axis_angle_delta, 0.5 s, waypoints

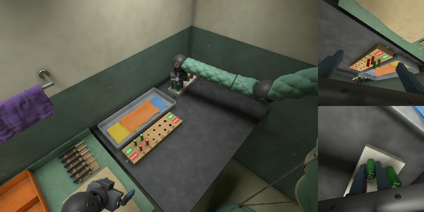R 870 -302 64, 0 0 -100, 71 71 0, 18. L 568 395 186, 23 -53 -82, 92 40 -1, 110. Base. Camera 291 411 854, 51 -45 -73, -70 -71 -4

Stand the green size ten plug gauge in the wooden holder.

right position: 0.1 0.0 2.0; gripper: 1.2
left position: 0.0 0.0 0.0
base: 0.0 0.0 0.0
